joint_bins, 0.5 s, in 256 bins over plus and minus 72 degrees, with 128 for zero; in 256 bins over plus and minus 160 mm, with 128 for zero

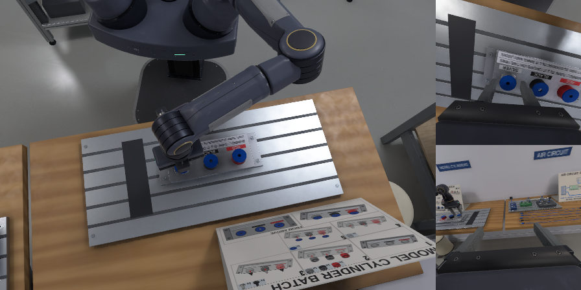R joints 91 1 -4 108 63 97 47, 237 -498 274, 91 30 -30, 31 -95 -2, 110. L joints 23 67 64 82 105 -85 -103, 542 116 56, 1 0 -100, -42 91 0, 52. Torso joints 534. Base. Camera 759 202 876, -32 1 -95, -10 99 4

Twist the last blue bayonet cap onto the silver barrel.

128 128 128 128 128 128 128 255 139 109 134 158 127 143 200 139 128 128 128 128
